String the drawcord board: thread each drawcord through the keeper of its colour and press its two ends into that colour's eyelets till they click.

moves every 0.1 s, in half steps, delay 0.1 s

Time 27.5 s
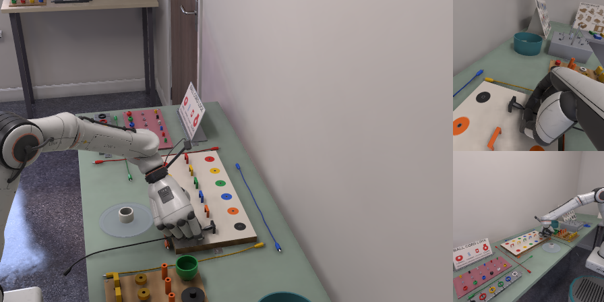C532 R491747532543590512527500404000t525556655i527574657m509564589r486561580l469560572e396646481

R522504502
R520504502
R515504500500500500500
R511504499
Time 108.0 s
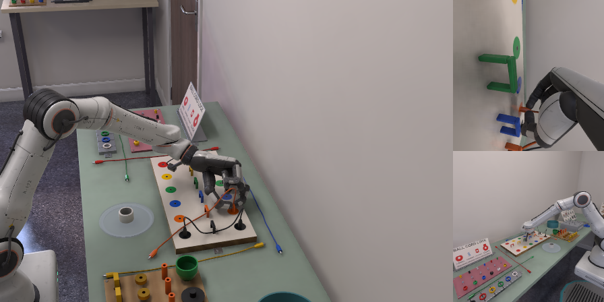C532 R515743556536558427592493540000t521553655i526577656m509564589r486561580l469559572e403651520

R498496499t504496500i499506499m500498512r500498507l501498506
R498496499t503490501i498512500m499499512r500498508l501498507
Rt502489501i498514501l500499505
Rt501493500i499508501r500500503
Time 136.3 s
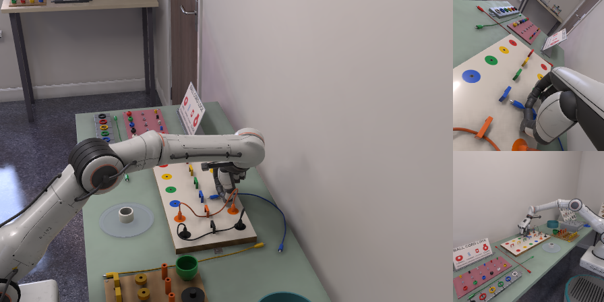C532 R507746574500600501473499596000t525557656i528575657m509564589r486561580l469559572e434665488

R499496498
hold
R499496498
hold
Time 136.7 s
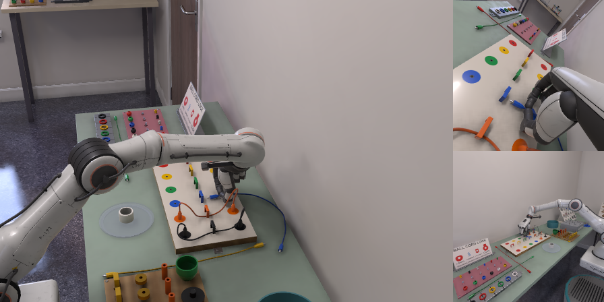C532 R506746574500600501473499596000t525557656i528575657m509564589r486561580l469559572e434665488

hold
R493498496
R487498496
R478498496
R475498494
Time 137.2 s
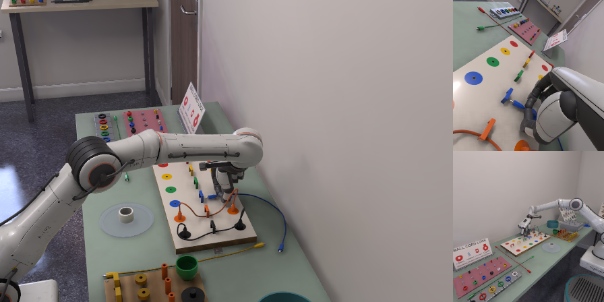C532 R505746574500600501473499596000t525557656i528575657m509564589r486561580l469559572e433663488

R473498492
R476500491
R476498491
R478498491
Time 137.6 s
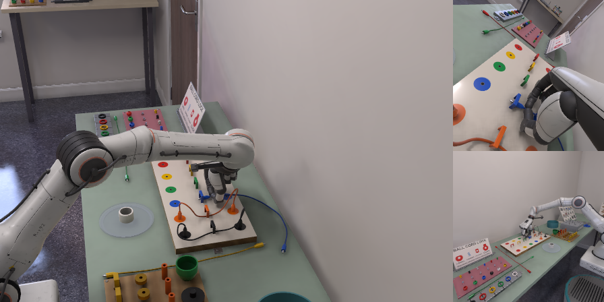C532 R499746573501600501473499596000t525557656i528575657m509564589r486561580l469559572e429659486

R480498492
R481500494
R485498495
R489498495
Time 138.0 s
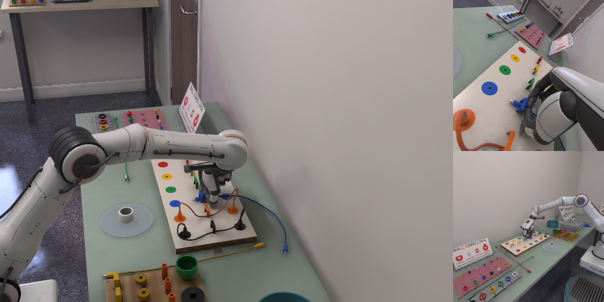C532 R495747571501600501473499596000t525557656i528575657m509564589r486561580l469559572e426655485

hold
R496498499t501509495i500491495
Rt501507497i500494497m500501499
Rt501506497i500495497
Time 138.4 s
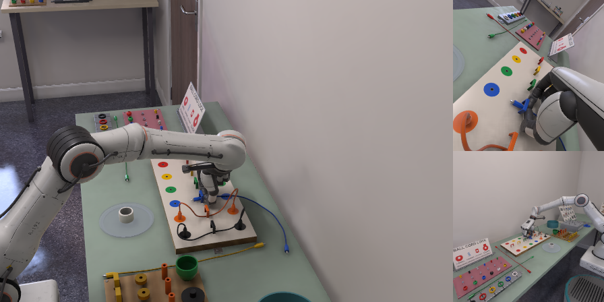C532 R494747571500600501473499596000t524557656i526575657m509564589r486561580l469559572e425655485

Rm500500501l500500501
hold
Rl501500501
hold
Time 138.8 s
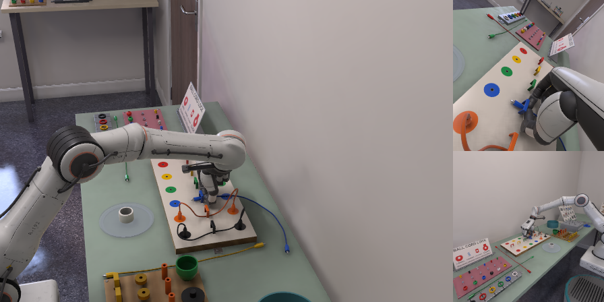C532 R494747571500600501473499596000t524557656i526576657m509564590r486561580l469559573e425655485

Rt501505497i501495497m500500501r500499501l501499501
Rt501499498i500501498m500500503r500497504l501498503
Rt501492499i499509499m500498510r500495507l502496506
Rt501489500i499512500m499498512r500498507l500498506
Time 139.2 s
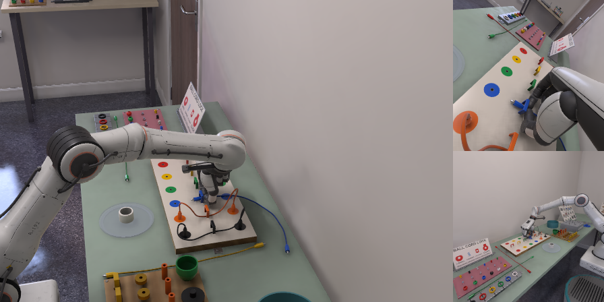C532 R494747571500600501473499596000t524554654i526579656m509563594r486558584l470557576e425655485

Rt500490500r500499505l500499504
Rt500495500m500499505r500500503l500500502
Rm500500503r500500503l501500502
Rr500500503l501500502
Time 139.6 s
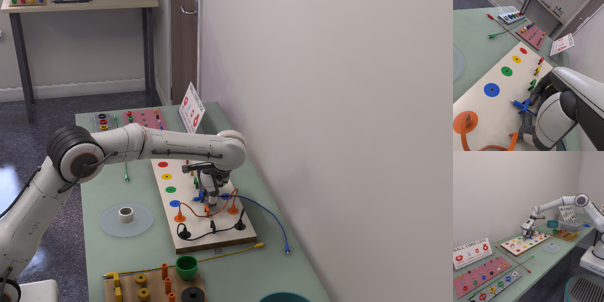C532 R494747571500600501473499596009t524545655i525588657m509561604r486557590l469555581e425655485

R499494498r500500503l501500503
R501486498r500500503
R501474498l500500502
R497466495501500498500
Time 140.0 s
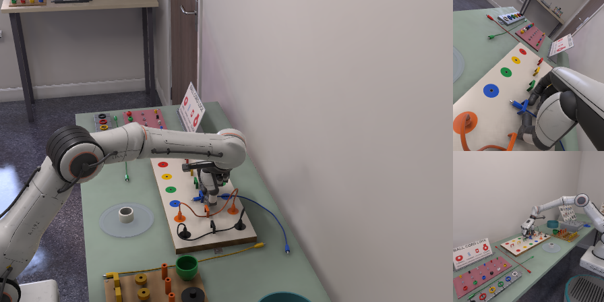C532 R494744571500600501473499596009t524545655i525589657m509561605r486557594l470555584e425655484

R488466490502500494500
R472476481503500489500
R464486474503500484500
R464494474503500484500
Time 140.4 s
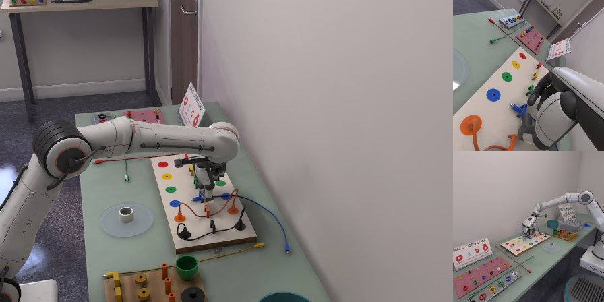C532 R490739568508600503473499596009t524545655i525589657m509561605r486557594l470555584e416648479

R473498479503500489500
R487500488
hold
hold
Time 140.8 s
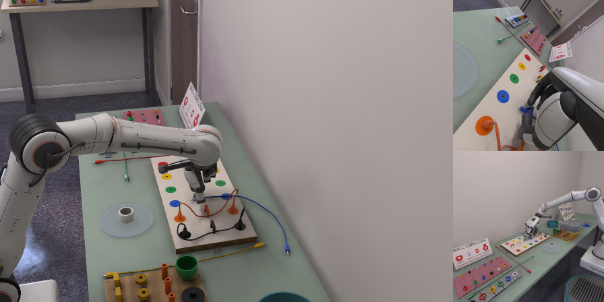C532 R487739566514599505473499596009t524545655i525589657m509561605r486557594l470555584e411644476

hold
R499504504
R499512510
R498518512
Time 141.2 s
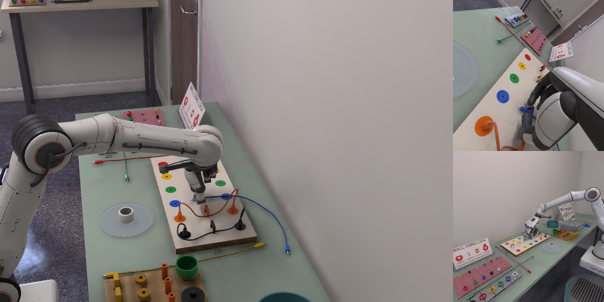C532 R487741567513599504473500596009t524545655i525589657m509561605r486557594l470555584e412645477

R498520512
R498520508
R499518502
R501514498
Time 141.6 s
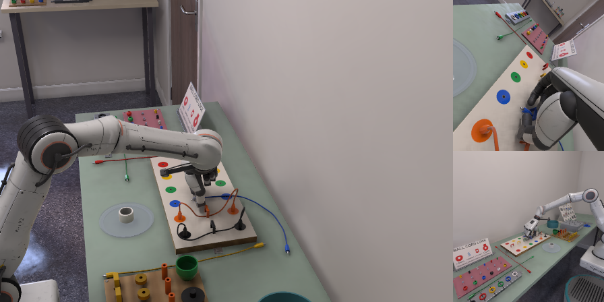C532 R487745569513599504473500596009t525545655i525589657m509561605r486557594l470555584e414646479

R501510496
hold
R499502496i499500500
Rt499499500
hold
Rt499502500i500498500
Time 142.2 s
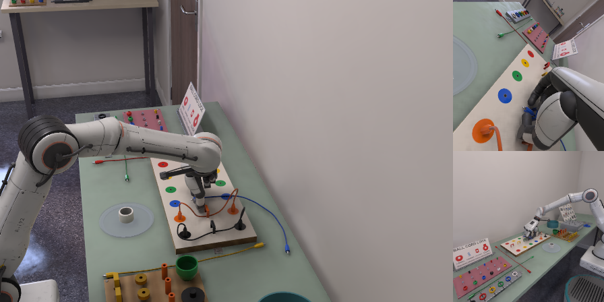C532 R487747569513599504473499596008t525545654i525588656m509561605r486557594l470555584e414646479

Rt499505500i500496500
hold
Ri500496500
Rt500502500i500496501
Rt500502500i500496501
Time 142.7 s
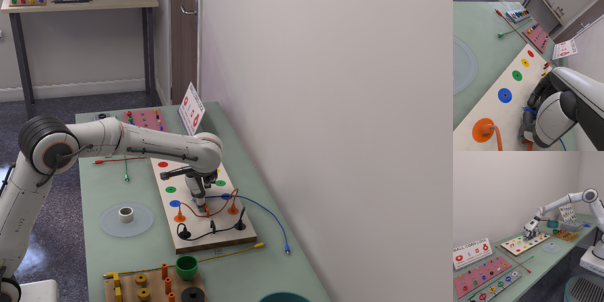C532 R487747569513599504473499596002t524550654i525584656m509561605r486557594l470555584e414646479

Rt500503500i500496500
Rt500503500i500495500
Rt500499500i500499500
Rt501502498i501497498m500501499r500500499l500500499
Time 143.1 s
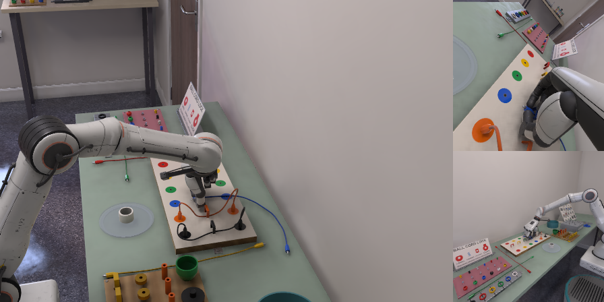C532 R487747569513599505473499596000t524552655i526581657m509561605r486557594l470555584e414646479

Rt501506497i501494497m500500496r500500496l501501496
Rt502510495i502491496m500500495
Rm500500495r500500496l501501496
R491498495t501509496m500500495r500500496l501501497
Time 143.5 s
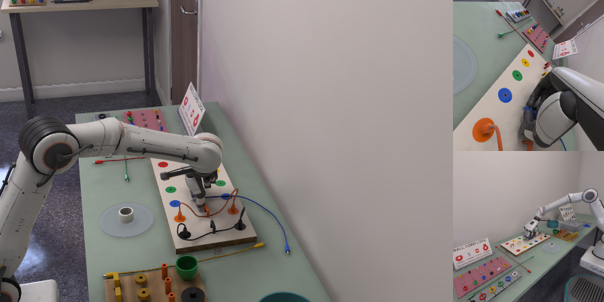C532 R487747569513599504473499596000t524553654i526580656m509562601r486557591l470556581e414646479

R479496494m500500496r500500496l501501497
R462490493501502498500m500500496r500501496l500501497
R448486491i501491496m500500496r500501496l500500497
R435482487500504500500t501509496m500500496r500501496l500501497
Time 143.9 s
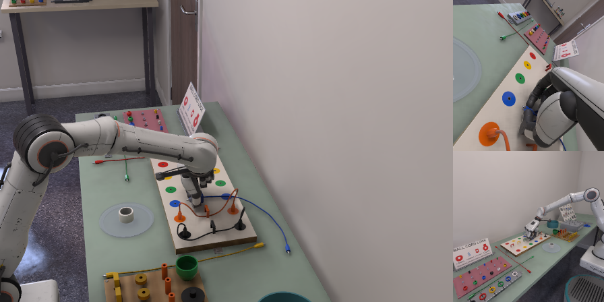C532 R483746568514599504474499596000t524553654i527580656m509562595r486557586l470558577e411644477

R423480485500506500500m500501496r499501496l500501497
R414480487500506500500
R415482485500506500500m500502498r499502498l500501498
R413488484500506500500
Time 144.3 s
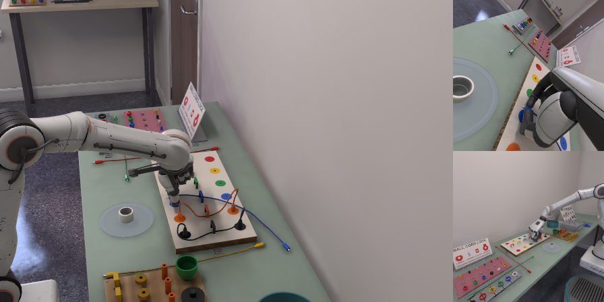C532 R464742565515599504478499598000t524553654i526580656m509563590r486558581l469559573e394637468

R415490485500504500500
R413496484500502500500r500502499
R413498484500502500500
R413498484500502500500
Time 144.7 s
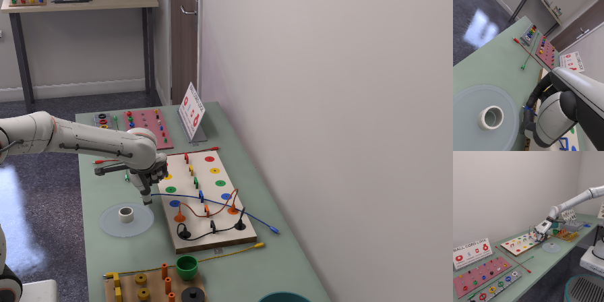C532 R445741562516599504481499598000t524553654i526580656m509564589r486560580l469559572e381634457

R417498485500502500500
R427500493500506500500
R445500502500512500500
R476500516500516500500
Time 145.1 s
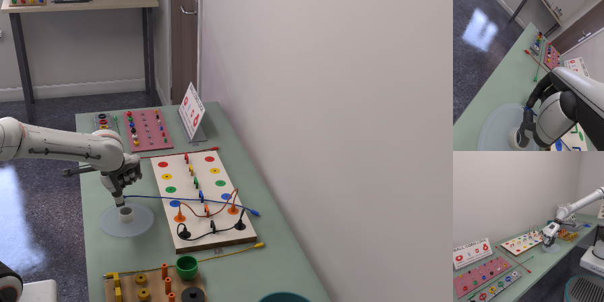C532 R430741560517598504485499599000t524553654i526580656m509564589r486561580l469559572e375634449

R504502528500518500500
R517502534499520502500
R519500533499522502500
R519500533502522501500
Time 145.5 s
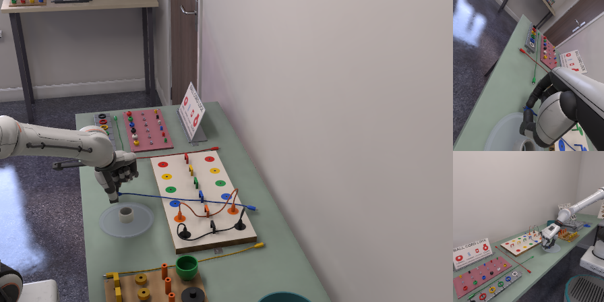C532 R428742566517599500498500600000t524553654i526580656m509564589r486561580l469559572e376634451

R517500532502522499500
R515500532501520498500
R515500532501520498500
R516502530501520498500
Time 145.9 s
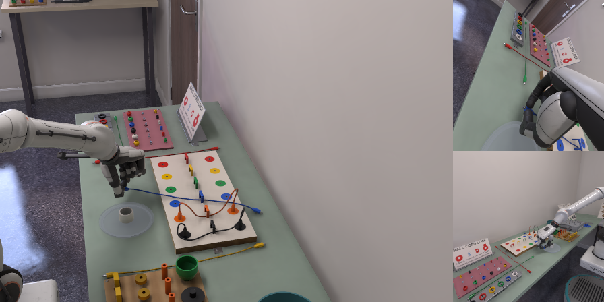C532 R432742574517599497517500599000t524553654i526580656m509564589r486561580l469559572e381634459

R516504530502518499500
R516506530502516499500
R515508527501514498500
R516518530501512498500
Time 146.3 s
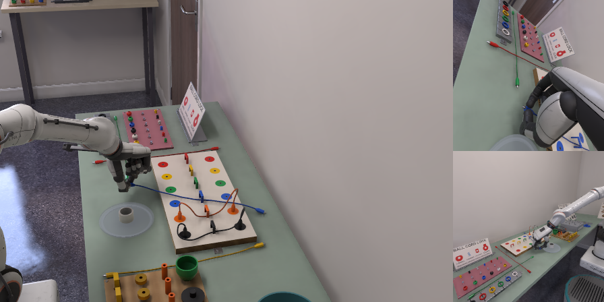C532 R436744581516599495530500595000t524553654i526580656m509564589r486561580l469559572e383635467

R517530532501508498500
R515530525t502508497i501492496
R511522518t502509496i501491495
R506510508
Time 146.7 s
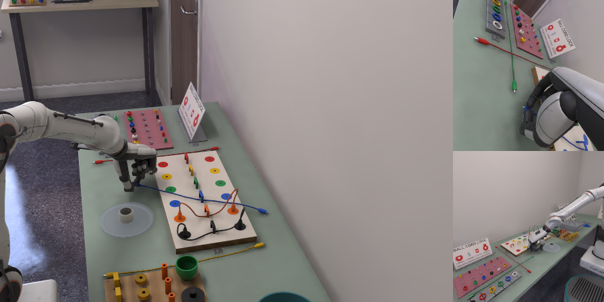C532 R439750588516598493535500594000t524553654i526580656m509564589r486561580l469559572e387637475

hold
hold
hold
hold
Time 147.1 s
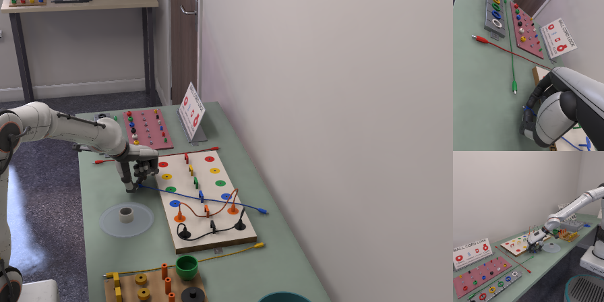C532 R440751588517598494535500594000t524553654i526580656m509564589r486561580l469559572e387638475

hold
hold
R501500498
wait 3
Rt501505498i501495498
Rt501500500i500499500
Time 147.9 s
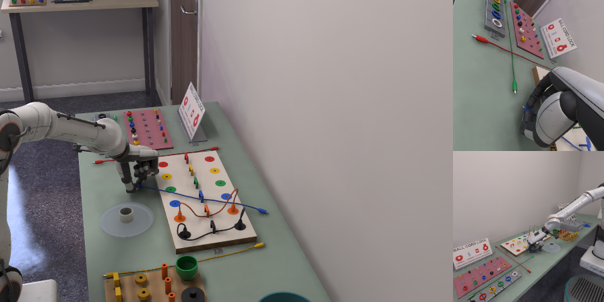C532 R440751588517598494535500594000t524553654i526580656m509564589r486561580l469559572e387638475

Rt500499500i500501500
Rt500498500i500502500
Rt500498499i500502499
Rt500497500i500503500
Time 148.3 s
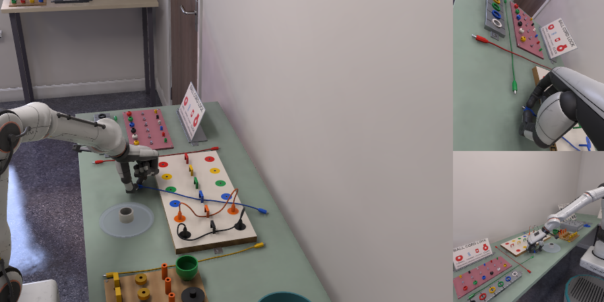C532 R440751588517598494535500594001t525551654i526582656m509564589r486561580l469559572e387638475

Rt500493500i499508500m500498506r500497504l501498504
Rm500499508r500495505l500498504
Rm500500508r500498508l501497508
Rm500500508r500499505l500499505
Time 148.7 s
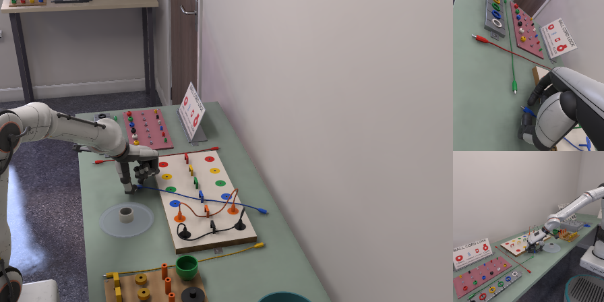C532 R440751588517598494535500594010t525544654i525589656m509563597r486557585l469557577e387638475

Rm500499507r500500504l500500504
Rm500499505r500500503l500500502
R501498496501500504500m500500503r500500503l501500502
R503498497503500509500r500500503l501500502
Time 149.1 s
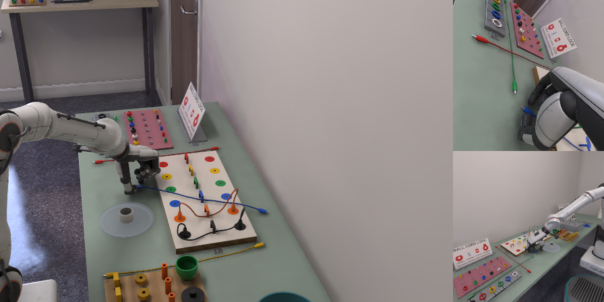C532 R440751588516598494535500594011t525544654i525590656m509562604r486557590l469556581e387638475

R505498497507500512500r500500503l501500502
R505498497506500514500
R506498495506500514500l500499501
R504498495506500514500l500499501
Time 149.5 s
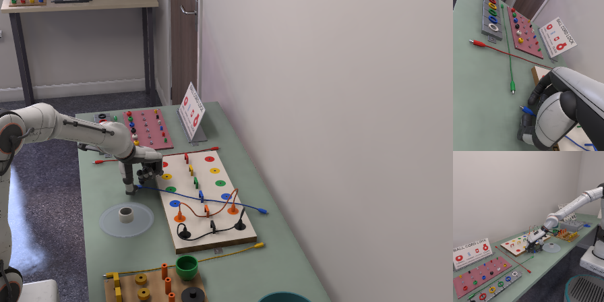C532 R440751588506600499534499594011t525544654i525590656m509562605r486557593l470556584e389638475

R504498495507502512500
R503498497507500511500
R505498497509500513500
R505498497509500513500
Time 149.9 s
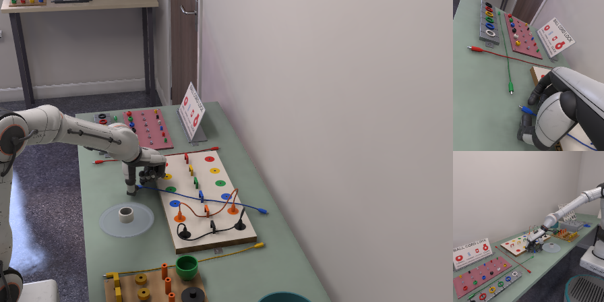C532 R441751588498600503535498594011t525544654i525590656m509562605r486557594l470555585e390638475

R504498495509500511500
R501500496510500509500
R503500497510500509500
R503500497511500512500
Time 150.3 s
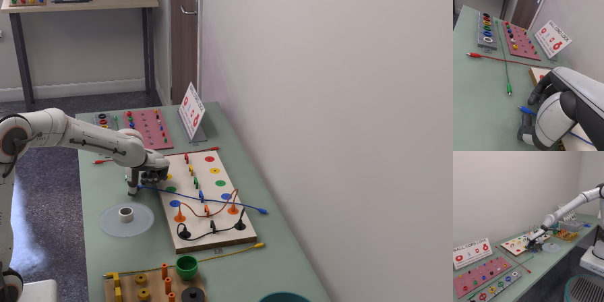C532 R441751588489599511535494594011t525544654i525590656m509562605r486557594l470555585e392638475

R504500495511500512500
R504500495510498509500
R503500497508498507500
R502500499505500504500
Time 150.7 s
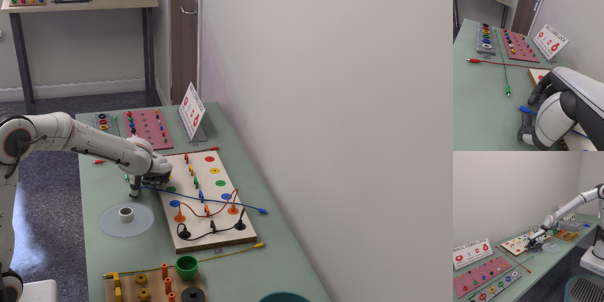C532 R442751588482597518534489593011t525544654i525590656m509562605r486557594l470555585e394638475

hold
hold
hold
R501492498
R501488498
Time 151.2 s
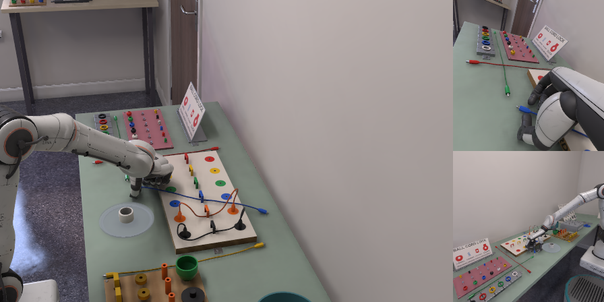C532 R442751588481596518535489593011t525544654i525590656m509562605r486557594l470555585e394638475

R498490499
R496498501
R496504501
R498508499
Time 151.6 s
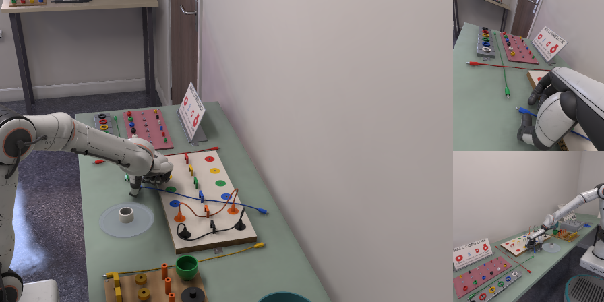C532 R442751588481597518535489593011t525544654i525590656m509562605r486557594l470555585e394638475

hold
hold
hold
Rt500505500i501495500
hold
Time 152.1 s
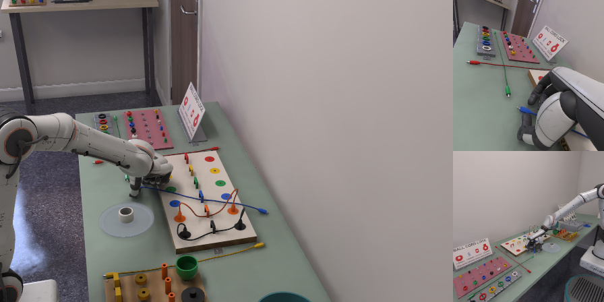C532 R442751588481596518535489593009t525545654i525589656m509562605r486557594l470555585e394639475

Ri500495500
Rt500502500i500495500
Ri500495500
Rt500502500i501495500
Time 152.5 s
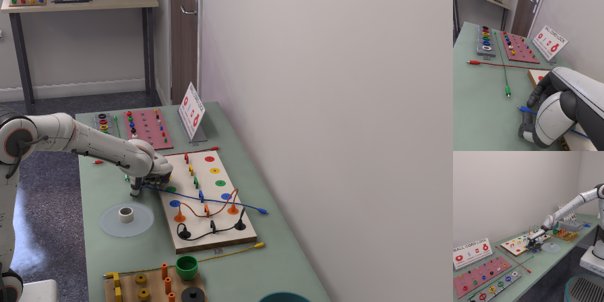C532 R442751588481596518535489593001t525549654i526582657m509562605r486557594l470555585e394639475

Rt500503500i501495500
Rt500504500i501495500
Rt500501499i500498498
Rt501507496i501493495m500500497r500501497l501501497
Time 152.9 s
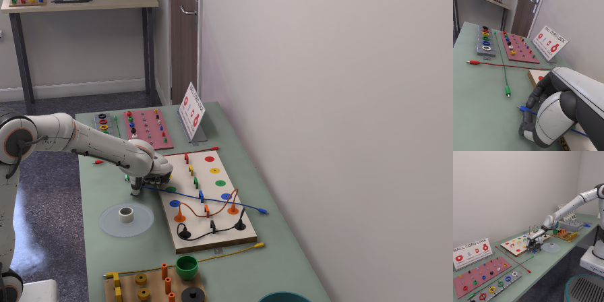C532 R442751588481596518535489593000t525551655i526579657m509562605r486557594l470555585e394639475

Rt501512494i502488493m500499495r500500496l501501496
Rt501513494i502488493r500500496
R499494498t502514494i503487493m500500495r500500496l501501496
R499488498m500500495r500500496
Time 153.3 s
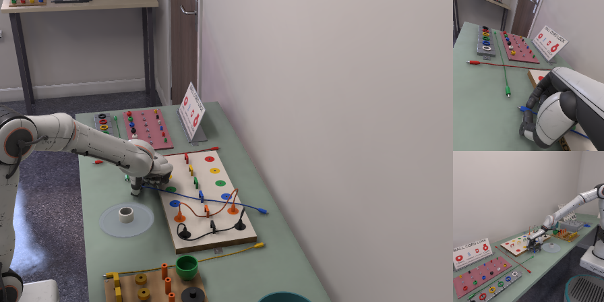C532 R441751588481596518535489593000t524552654i527578656m509561599r486557589l470556580e394638475

R501478496499502498500m500500496r500501496l501501497
R504468495499506496500m500500496r500501496l500501497
R504470493497508495500m500500496r500501496l500501497
R505480491493510494500m500500496r499501496l500501497
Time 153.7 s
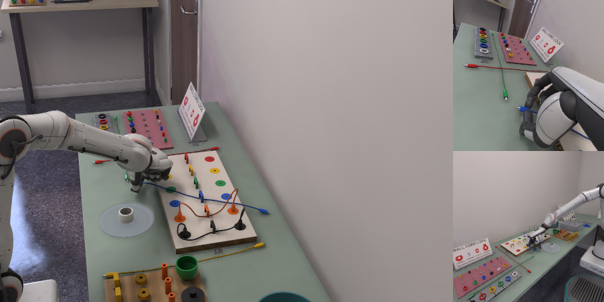C532 R442746587484597518538489592000t524552654i529578656m509562593r486558583l470558575e391637471

R507488492494510492500m500501497r499501497l500501497
R509490492495512490500
R509490492495512490500t503514493m500502498r500502498l500501499
R507488492494512492500
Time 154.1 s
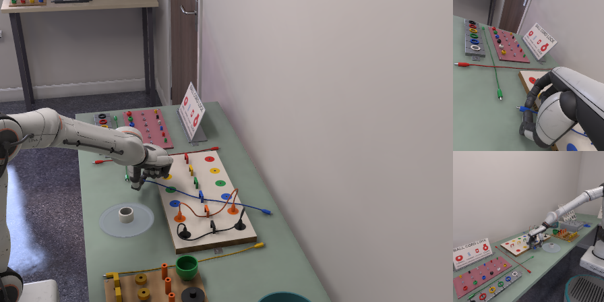C532 R444744586491598515545490589000t524552654i529578656m509563590r486559581l469559573e389636469

R507492490492512491500
R507492492492510491500
R507492492494510492500
R507492492494512492500
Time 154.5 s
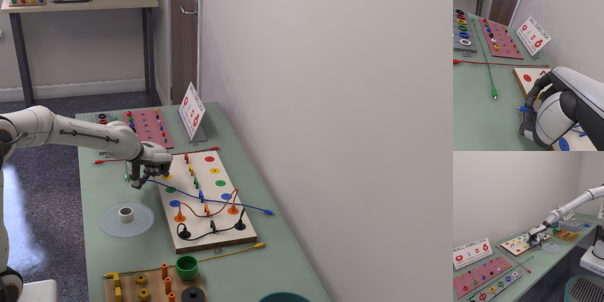C532 R447742584499599510552492585000t525552654i529578656m509564589r486560580l469560572e386636467

R507494492493510494500
R507492492493510494500
R509492492492512491500
R509492492492512491500
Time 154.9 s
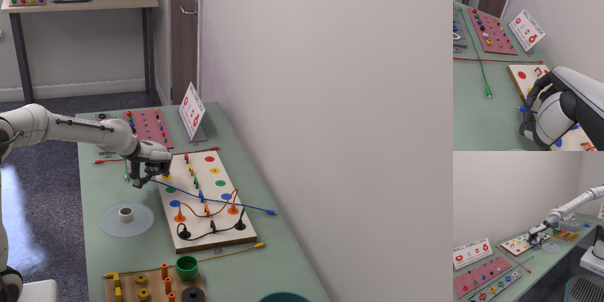C532 R448741583503600506558493581000t525552654i529578656m509564589r486560580l469560572e385636467

R509492490490512491500
R512490487489516488500t504514493r499501499
R514488488485520487500
R517490486483522487500
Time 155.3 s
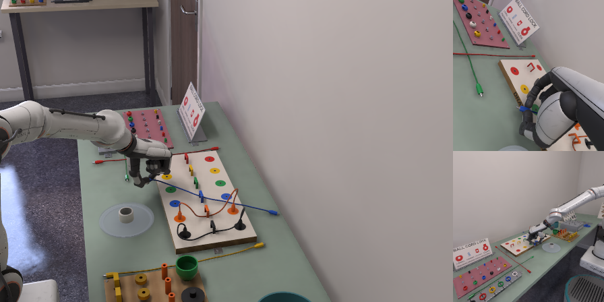C532 R452739580512599496568495573000t525552654i529578656m509564589r485561579l469560572e385636468

R520490483478524483500
R528488477471528479500
R533490474464530474500
R533494472458530473500
